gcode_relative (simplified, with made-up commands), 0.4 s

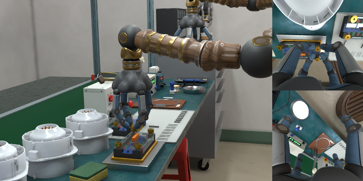R 621 -348 276, 0 0 -100, 0 100 0, 195, tips 0 -110 179, 109 0 179, 0 109 179, -109 0 179. L 671 492 92, 0 0 -100, 74 -67 0, 29, tips 0 24 179, 25 0 179, 0 -25 179, -25 0 179. Base. Camera 272 1627 426, 32 -93 -18, -95 -32 -3

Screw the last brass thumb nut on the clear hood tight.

T2 G91 G1 X0.6 Y0.1 Z-11.6 A0.0 B0.0 C0.0 S29.5
